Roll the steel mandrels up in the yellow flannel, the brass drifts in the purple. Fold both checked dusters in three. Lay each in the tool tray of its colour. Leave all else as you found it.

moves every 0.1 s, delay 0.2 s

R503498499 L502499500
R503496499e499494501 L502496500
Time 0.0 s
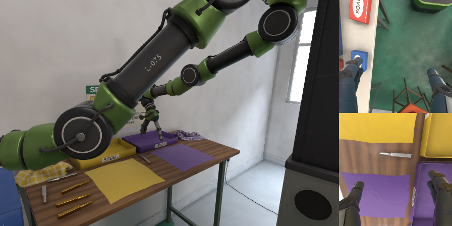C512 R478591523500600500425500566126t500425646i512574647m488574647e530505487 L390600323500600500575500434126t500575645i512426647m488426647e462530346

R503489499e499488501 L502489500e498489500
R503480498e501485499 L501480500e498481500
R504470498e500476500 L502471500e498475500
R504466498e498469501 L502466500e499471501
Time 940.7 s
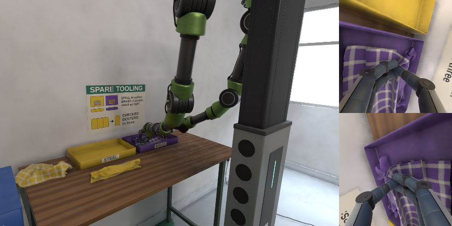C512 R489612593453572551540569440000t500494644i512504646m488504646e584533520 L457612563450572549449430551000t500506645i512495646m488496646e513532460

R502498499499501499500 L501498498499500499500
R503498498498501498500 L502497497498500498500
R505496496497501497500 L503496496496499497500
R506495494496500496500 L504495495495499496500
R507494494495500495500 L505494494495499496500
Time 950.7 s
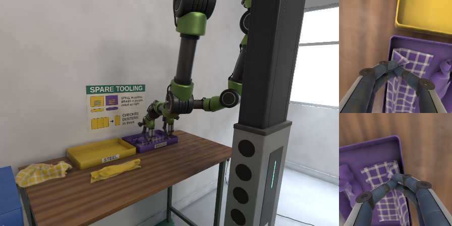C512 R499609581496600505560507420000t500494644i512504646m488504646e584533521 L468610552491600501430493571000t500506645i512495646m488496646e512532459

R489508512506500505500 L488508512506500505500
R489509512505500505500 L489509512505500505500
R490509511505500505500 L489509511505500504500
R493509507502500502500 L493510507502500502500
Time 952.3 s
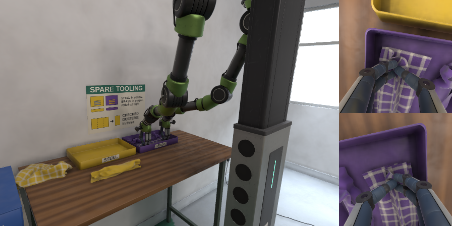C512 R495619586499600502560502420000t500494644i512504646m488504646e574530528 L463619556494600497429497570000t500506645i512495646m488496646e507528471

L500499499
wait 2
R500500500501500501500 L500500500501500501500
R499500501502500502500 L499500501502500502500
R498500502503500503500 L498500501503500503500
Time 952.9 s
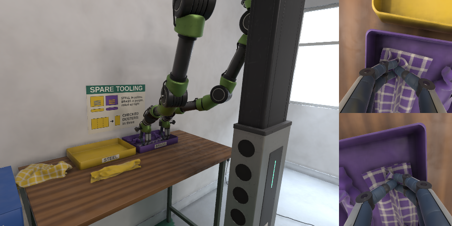C512 R495619586499600502560502420000t500494644i512504646m488504646e574529528 L463619556494600497429498570000t500506645i512495646m488496646e507528471

R497500502504500503500 L497500502504500503500
R497501503504500504500 L497501503504500504500
R497501503504500504500 L497501503504500504500
R497501504504500504500 L497501503504500504500
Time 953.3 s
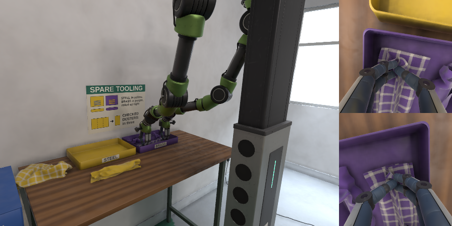C512 R494619587496600505560506420000t500494644i512504646m488504646e574530528 L463619557492600500429494570000t500506645i512495646m488496646e507528471

R497501504504500503500 L497501503504500503500
R498500503503500503500 L498501502503500503500
R498500502 L498501501
hold
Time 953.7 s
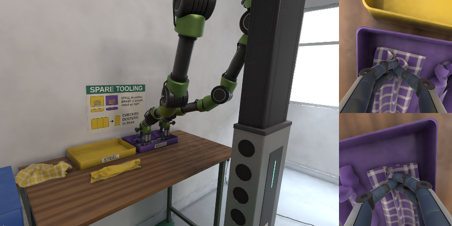C512 R493619588493599509560512421000t500494644i512504646m488504646e575530527 L461620559488599505430488570000t500506645i512495646m488496646e507528470

L499500499501500501500
R500499500501500500500
L500500499
hold
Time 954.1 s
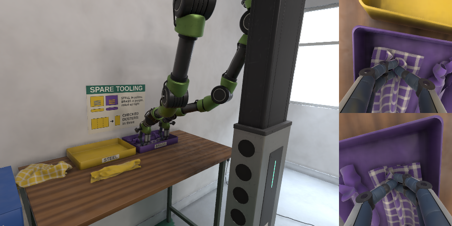C512 R493619589491599510560514421000t500494644i512504646m488504646e575530527 L461620559486599506430486570000t500506645i512495646m488496646e507528470

hold
hold
R501500499499500500500 L500500499499500499500
R502500499498500499500 L501500498498500498500
R503500498497500497500 L501500498497500497500
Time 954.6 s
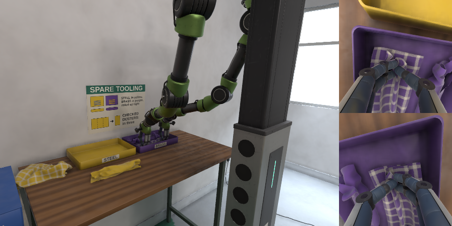C512 R493619589491599511560514421000t500494644i512504646m488504646e575530527 L461620559486599506430486570000t500506645i512495646m488496646e507528470

R503500497496500496500 L502500497496500496500
R503500496495500495500 L502500497496500496500
R504499496495500495500 L503500496495500495500
R504499496495501495500 L504500496495500495500
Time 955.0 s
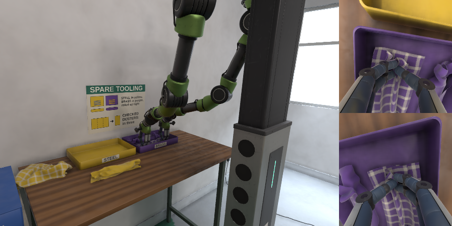C512 R493620588495600507560509421000t500494644i512504646m488504646e574529528 L461620558490599502430491570000t500506645i512496646m488496646e507528472

R504499496495501495500 L504500495495500495500
R504499496495501496500 L504500495495500496500
R504499496496500496500 L503500495496500496500
R504499496497500497500 L503500496496500497500
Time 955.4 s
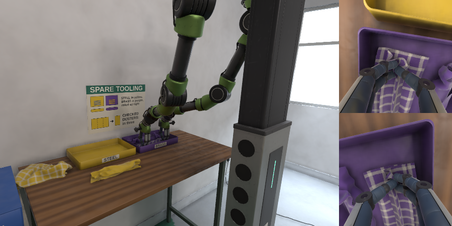C512 R494620587499600502560502420000t500494644i512504646m488504646e572529529 L462620558494600498429498571000t500506645i512496646m488496646e506527473

R503499497498500498500
hold
hold
hold
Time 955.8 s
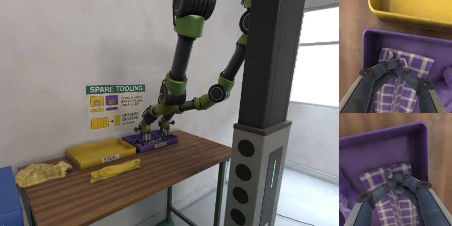C512 R495620586502600498560497420000t500494644i512504646m488504646e571528530 L463620557497600494429502571000t500506645i512496646m488496646e505526474

R501500500 L501501498501500499500
R501501500 L501501498501500498500
L500502498502500497500
R501502499 L500503498502500497500
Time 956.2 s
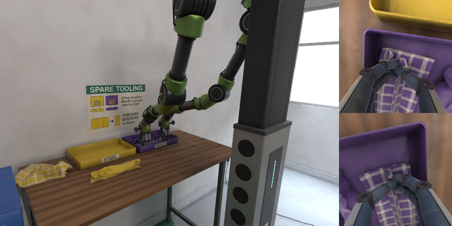C512 R495620586502600498560497420000t500494644i512504646m488504646e571528530 L463620557498600494430503571000t500506645i512496646m488496646e505527474

R501502499499500500500 L500503498503500497500
L501504498
R501501500 L501503498502500498500
R501501500
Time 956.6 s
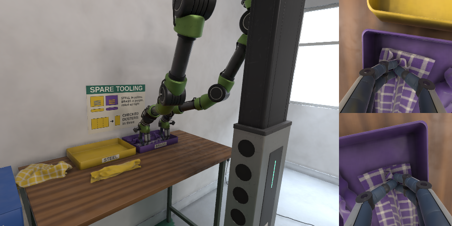C512 R495620586502600498560497420000t500494644i512504646m488504646e571528530 L463620557501600497430503571000t500506645i512496646m488496646e504527473

L501503498
hold
hold
R498499502501500501500t500519489i500485492m500484492 L499501501t500478487i500516491m500517491
R496498504t500507496i500496497m500496497 L497500503t500492494i500504496m500504496
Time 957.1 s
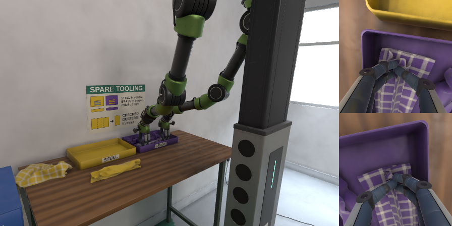C512 R495621586502600497560496420000t500494644i512504646m488504646e571528531 L463620557502600498430503571000t500506645i512496646m488496646e504527473

R496497505t500491500i500510500m500510500 L496499504501499501500t500508500i500490500m500490500
R496497505502500502500t500486502i500514501m500514501 L496499504502500502500t500514501i500486501m500486501
R497497504502500502500t500484502i500515501m500515501 L497497503503500502500t500515502i500485501m500485501
R498497502503500503500t500491502i500509501m500508501 L498497503503500502500i500490501m500491501
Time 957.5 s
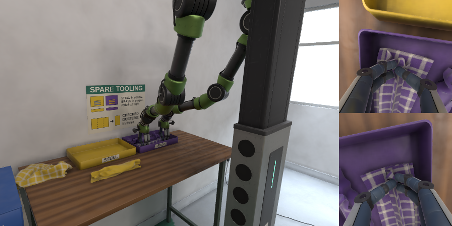C512 R494620587501600498560498420006t500488644i512511646m488511646e570527531 L462620558501600498429502571006t500512644i512489646m488488646e504526474

R498497501t500497500i500503500m500503500 L499497502502500502500t500504500i500493501m500497500
L499497501502500502500t500499500i500498501
R499498501501500501500 Lt500499500i500501500
Lt500497499m500502499
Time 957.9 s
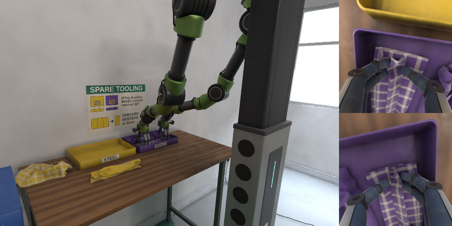C512 R493620588499600501560501420023t500479646i512519647m488519647e570528531 L461620559499600501430499571024t500521645i512479647m488480647e504527474

L500499500t500499500m500501500
L500499500
hold
Lt500501500
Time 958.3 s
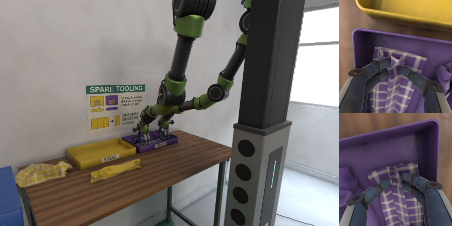C512 R493619589499600501560502420023t500479645i512519646m488519647e570528531 L461620559499600501430498571022t500520645i512481647m488481647e504527473

R501497496502500502500t500502500i500499500m500498500 L503498498502500502500t500498500i500501500m500501500
R502495492506499505500t500509497i500494498m500493498 L507495497505501505500t500492497i500506498m500506498
R502494488507498506500t500502499i500498499m500498499 L511494496506502506500t500498500i500502500m500502500
R501495486505498504500t500508497i500493498m500493498 L513496497t500493497i500506498m500506498
R500497488501499501500t500499502i500500501m500500501 L511498499502501501500t500502501i500500501m500500501
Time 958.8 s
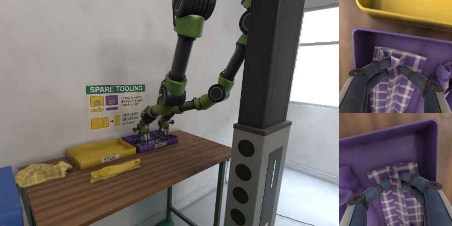C512 R493619588496600504560506420015t500484644i512516646m488516646e574530528 L462619559496600504430495571015t500516644i512484646m488484646e506529470

R499499493t500502500i500499500m500498500 L507500501500500500500t500498500i500502500m500502500
R499502497t500497502i500502501m500502501 L503502501t500504502i500498501m500498501
R499504500499500499500i500501501 L501504501499500499500t500502502i500499501
R500505500499500499500 L500505500498500498500t500502501
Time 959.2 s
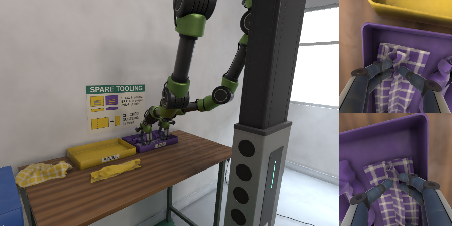C512 R493618584494600506561509421011t500486644i512515646m488514646e575530526 L465618559494600507431491572012t500515644i512485646m488486646e508529468

R500506500499500499500 L500505499
R500505499499500499500 L500504499
hold
hold
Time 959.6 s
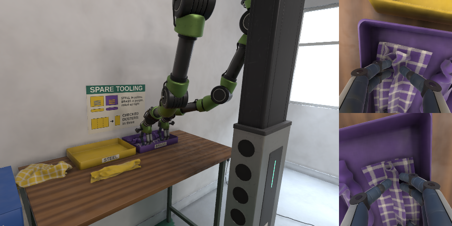C512 R492620585495600505561507421014t500484645i512516647m488515646e574530527 L465620559496600505431493572015t500517646i512484647m488485646e507528470

hold
hold
hold
R500500500498500499500 L500501499499500499500
R500501500497500497500 L500502500497500497500
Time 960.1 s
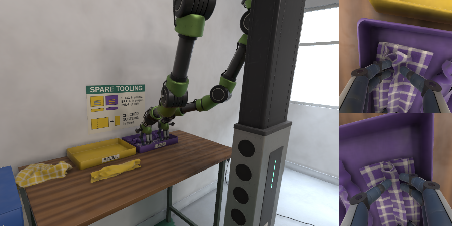C512 R492621585496600505561506421014t500484645i512516647m488515646e573529528 L465620559496600505431494572015t500517646i512484647m488485646e507528471

hold
hold
L500502499
Li500501500
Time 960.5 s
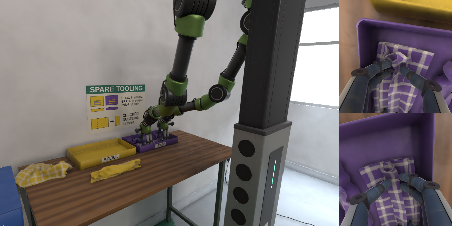C512 R492621585498600502561503421014t500484645i512516647m488515646e571528529 L464621559498600502431497572015t500517646i512484647m488484646e506527473

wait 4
R501501500
hold
hold
Rt500499500
hold
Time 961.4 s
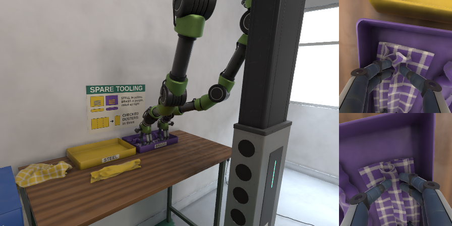C512 R492621585498600502561503421015t500483645i512515646m488515646e571528529 L464621559498600502431498572015t500517645i512484646m488484646e505527473

Li500501501
hold
R500501500t500490500i500510500m500510500 L500502499t500509500i500491501m500492500
R499501502499500499500t500489500i500511500m500512500 L499502501499500499500t500511499i500490500
R498501503498500498500i500512501m500513501 L498502502498500498500t500510499i500488500
R497501503497500498500t500498500i500510501m500510501 L497502502t500505500i500489501m500495501
R498501502497500498500i500508501 L498502502498500498500t500501501i500490502m500496501
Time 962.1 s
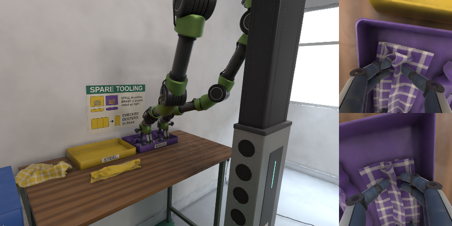C512 R492621585499600502561502421030t500475645i512521646m488522646e570528530 L464621560499600501431498572027t500525645i512481646m488479646e505526474

R498501502t500502500i500500501m500500501 L498502501t500502500i500495501m500499500
R499501501499500499500t500505499i500494500m500494500 L499502500499500499500t500497499i500502500m500504499
Rt500509497i500490498m500490498 L499502500t500493498i500507499m500508498
Rt500509497i500490498m500490498 Lt500491498i500509499m500510498
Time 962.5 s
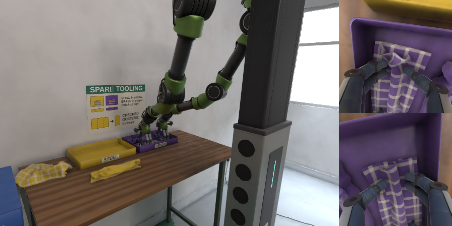C512 R491621586501600498561498421032t500477645i512525647m488526647e567526532 L463621561501600499431501572032t500526644i512476646m488476646e503525477

Rt500504499i500494499m500494499
Rt500500501i500498500m500498500 L500501499
Rt500498502m500500501 Lt500500501m500501501
Rt500498502i500500501m500501501 Lt500502501i500502500m500499501
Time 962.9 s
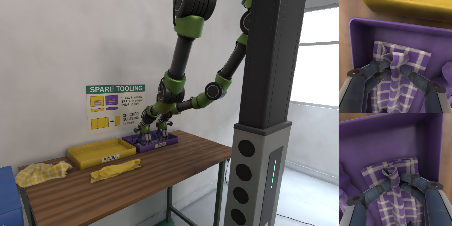C512 R491621586501600498561498421017t500484643i512518645m488517645e566526532 L463621561501600498431502572018t500518643i512481645m488485645e503525478

Rt500498501 Lt500503502i500501501
Lm500498501
Lt500503501
Lt500502501
Rt500498501
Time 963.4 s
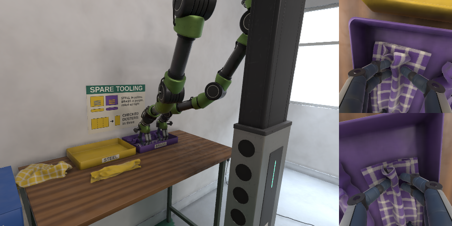C512 R491621586501600498561498421019t500481645i512518646m488518646e567526532 L463621561501600499431502572020t500520645i512482646m488484646e503525478

Lt500502501
hold
Rt500498501i500501501m500502501 Lt500503501i500500501m500498501
Rt500493501i500506501m500506501 Lt500507501i500494501m500493501
R500500500t500487501i500513501m500513501 Lt500512501i500488501m500486501
Rt500485500i500515500m500515500 Lt500514500i500485500m500483500
Rt500486500i500514500m500513500 Lt500511500i500485500m500485500
Rt500487500i500512500m500511500 Lt500508500i500486501m500487500
Rt500489500i500509500m500508500 Lt500506500i500488501m500490500
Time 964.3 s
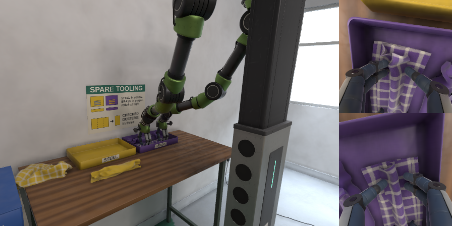C512 R491621587501600498561498421039t500472645i512528646m488529646e566526532 L463621561501600499431502572041t500531645i512474646m488472646e503525478

Rt500491500i500503500 Lt500501500m500492500
Rt500495501m500501500 Li500494501
Rt500505500i500496500m500495500 Lt500496500i500504500m500503500
Rt500513499i500491499m500490499 Lt500491499i500510499m500509500
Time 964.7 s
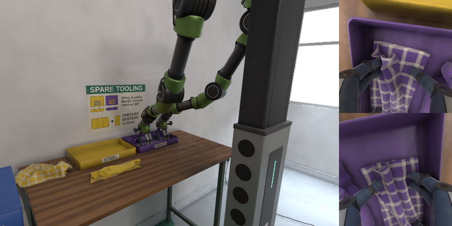C512 R491621586501600499561498421058t500462645i512537646m488538646e567526532 L463621561501600499431502572057t500537645i512463646m488463646e503525478

Rt500520496i500486498m500485498 L500500499t500485497i500514498m500514499
R500500500i500488498m500488498 L500500500500500500500
R499499501t500508499i500492499 L499500501t500494499i500508499
Rt500501501i500497500m500497500 L499500501t500499501i500504501
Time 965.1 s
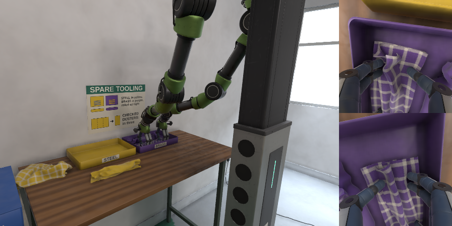C512 R491621587501600499561498421032t500477643i512527645m488526645e566526532 L463621561501600498431502572037t500526643i512473645m488471646e503525478

Rt500498502i500499501m500499501 Lt500501502i500502501m500502501
R500499500t500498502 Lt500502502i500501501
Rt500498502i500501501m500500501
Rt500498501
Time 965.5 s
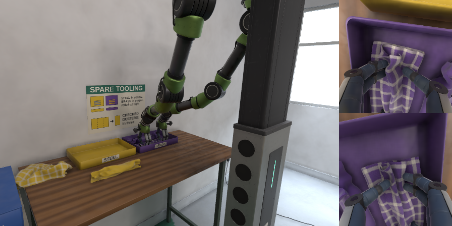C512 R490621587501600498561498421025t500480643i512523645m488522645e566525533 L463621561501600498431502572030t500523644i512477646m488475646e503524479

hold
Ri500500501
R500495499 L500496499
R500489499t500497501m500501501 L500490499t500502501i500500501
R501480499t500497501i500501500 L500481498i500499501m500500501
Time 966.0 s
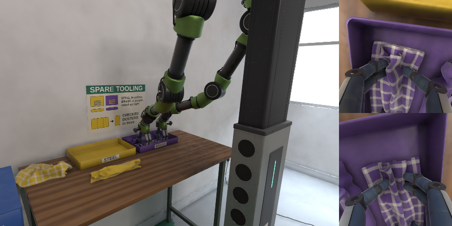C512 R490621587501600498561498421027t500479644i512523646m488523646e566525533 L463621561501600498431502572030t500524645i512477646m488476646e503524478

R502472500t500497501 L500473497m500499500
R505468501500501501500 L498468495501499500500i500499500
R508467505499502502500 L495467493502497499500
R512469510498504503500 L490469489503495498500
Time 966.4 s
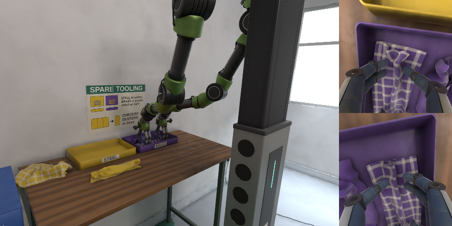C512 R491613588500600499561499421031t500475646i512524646m488524647e570528531 L462613561501600499430502572032t500525646i512476647m488476646e504527474

R515471516497505504500 L485471486504494497500
R518475519497506504500 L481474485504493496500
R518478519496506504500 L480478484504492496500
R517483516497505504500 L482483486504493496500
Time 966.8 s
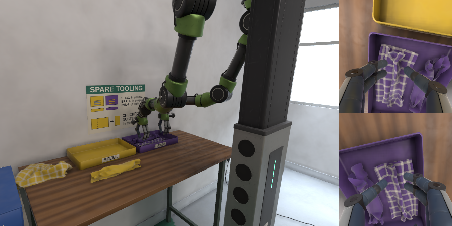C512 R494605591496600496557499418032t500475646i512524646m488524647e575530530 L458605557504600503426501568032t500525646i512476647m488475646e505529467

R514488513497504503500 L487488488503494497500
R509492508 L491492492
hold
R502498501
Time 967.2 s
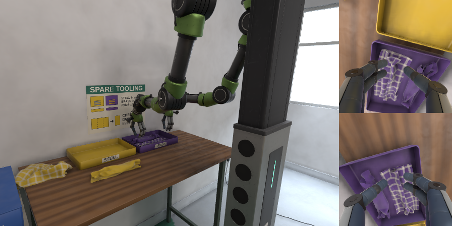C512 R499600596492599493553498415032t500475646i512524646m488524647e578530530 L453600554508599507422502562032t500525646i512476647m488475646e504530464

hold
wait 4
R501499499
hold
hold
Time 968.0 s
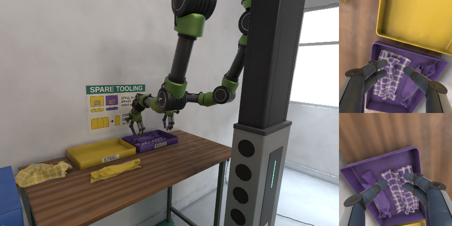C512 R500600596492599493553498415032t500475646i512524646m488524647e578530530 L452600554508599507422502562032t500525646i512476647m488475646e504530464

R501498499
hold
Re500506500 L501498499e500506500
Re501511500 Le500511500
Re501517499 Le500517499
Re501520499 Le500520500
Re501523500 Le500522500
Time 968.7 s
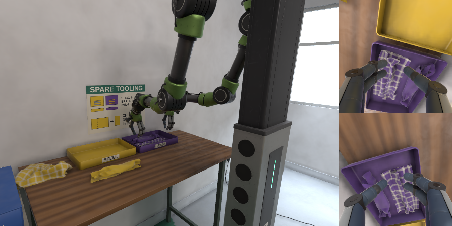C512 R500600596492599493553498415032t500475646i512524646m488524647e579533530 L452600553508599507422502562032t500525646i512476647m488475646e504533464

Re500525500 Le500525500
Re500527500 Le499526501
Re499528501 Le499527501
Re499528501 Le499527502
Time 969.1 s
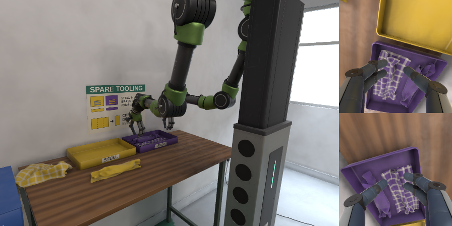C512 R500600596492599493553498415032t500475646i512524646m488524647e579541529 L452600554508599507422502562032t500525646i512476647m488475646e505541463

Re498527502 Le498527502
Re498525502 Le498525503
Re498523502 Le498523503
Re498520502 Le498520503
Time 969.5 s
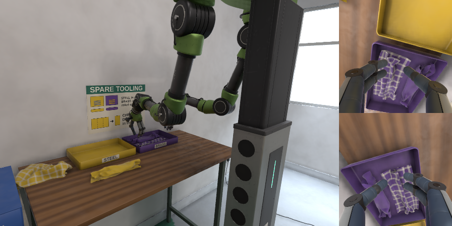C512 R500600596492599493553498415032t500475646i512524646m488524647e579550529 L453600553507599507422502562032t500525646i512476647m488475646e505549463

R501500499e498517502 L501500499e498516503
Re498512502 Le498512503
hold
L500500500
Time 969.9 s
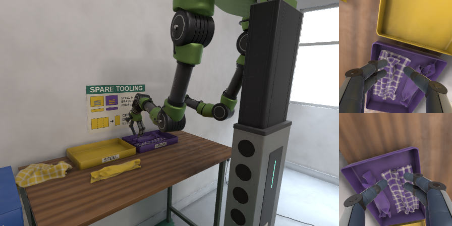C512 R500600596492599493553498415032t500475646i512524646m488524647e579556530 L453600553508599507422502562032t500525646i512476647m488475646e504555464

hold
hold
hold
R500500499500504501500t500501500i500499500m500499500 L501500499501496499500t500497500i500503500m500502500
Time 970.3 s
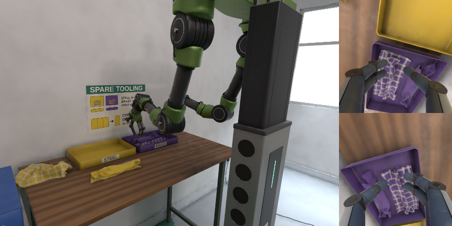C512 R500600596492599493553498415032t500475646i512524646m488524647e579556530 L452600554508599507422502562032t500525646i512476647m488475646e504556464

R499500499499508501500 L501500499501492498500t500497499i500502499m500501500
R499501499498514501500 L501500499502486497500t500492498i500507499m500506499
R499501499498519500500 L500500499502481497500t500498500i500501500m500501500
R498502499498522500500 L501500499502478496500t500494498i500505499m500505499
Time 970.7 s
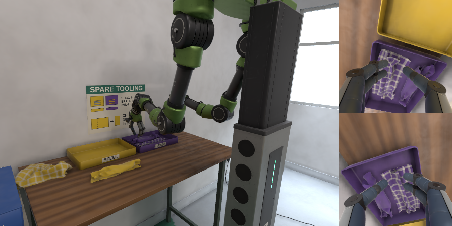C512 R499600596491599492547497412030t500476646i512524646m488523647e578556530 L453600554509599508418503557026t500521645i512479646m488477646e504556464

R498503498497523500500 L501500500501477496500t500503501i500499501m500500501
R498504498497523500500 L501500500501477496500t500503501
R498504498497523500500 L501501501501477496500
R498505499498523500500 L501501500501477496500i500499500
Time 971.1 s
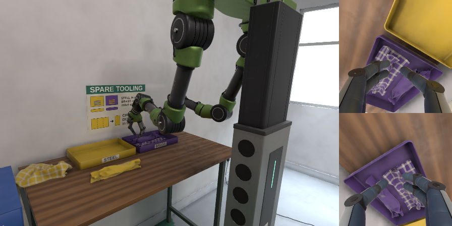C512 R499601596489599492524495403030t500476646i512523646m488523647e576556530 L453600554511599512407506535024t500521645i512480647m488479646e504556465

R498506498498522500500 L502502500501478496500
R498506498497522499500 L502502500501478496500
R498506498497522499500 L502502501500478496500
R498506499497522499500 L502501501500478496500
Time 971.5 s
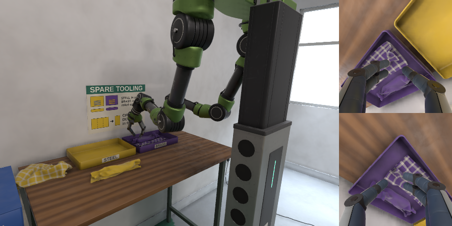C512 R498603596487599492500492400030t500476646i512523646m488523647e574555531 L453601554512598516401510511026t500522645i512479647m488479647e504555467

R498507498498522500500 L502502501499478496500
R497507498498522500500 L502503501499478496500
R497508498498522499500 L503504501499478495500
R497509498497522499500 L503504502499478495500
